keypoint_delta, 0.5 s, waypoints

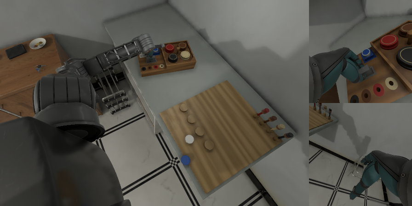R 342 573 -440, 0 100 0, 95 0 31, 96, tips 15 -12 123, 21 106 124, 4 106 125, -13 107 122. L -26 670 656, 11 99 -1, 20 -3 -98, 15, tips 16 -30 124, 23 -59 125, 6 -60 125, -11 -43 55. Base. Head 72 64. Camera 1501, 0 90 44, 100 0 0

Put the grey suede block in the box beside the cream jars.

R500500500t500500500i500500500m500500500r500500500 L515508503475503511481502482t501484495i498509497m499507497r500500500 B500500500 E499500
